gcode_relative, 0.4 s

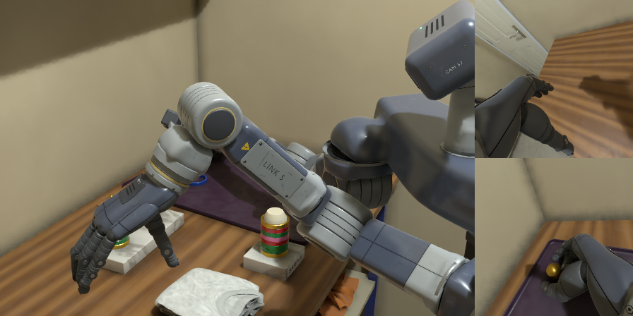R 193 -986 19, 55 -53 -64, -69 -72 0, 27, tips 15 18 124, 15 76 125, 6 43 73, -10 40 65, -21 39 58. L 513 -39 273, 0 0 -100, -100 0 0, 96, tips 15 12 123, 21 -106 124, 4 -106 125, -13 -107 122, -28 -104 102. Base. Camera 571 643 721, -27 -88 -40, -95 30 -1

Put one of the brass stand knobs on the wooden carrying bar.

T1 G91 G1 X0.0 Y0.0 Z0.0 A0.0 B0.0 C0.0 S29.4
T1 M100 (thumb) -0.1 5.0 0.0
T1 M100 (index) 0.1 -3.8 0.1
T1 M100 (ring) 0.1 -0.1 1.0
T1 M100 (little) -0.1 0.1 0.9
